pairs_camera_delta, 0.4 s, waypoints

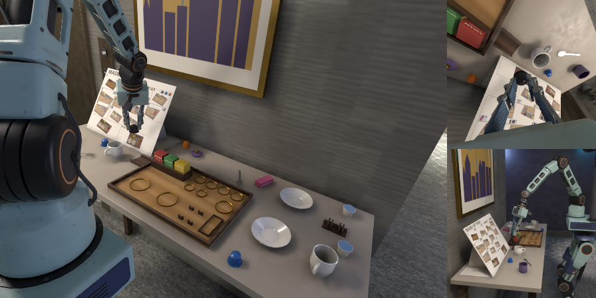R -336 -93 922, -25 60 76, -92 9 -38, 26. Base. Camera 521, 10 -88 -46

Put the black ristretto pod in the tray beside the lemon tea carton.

position x=+134 y=+45 z=-55 rotation rx=-0.1 ry=-1.8 rz=-0.9 grip=-3
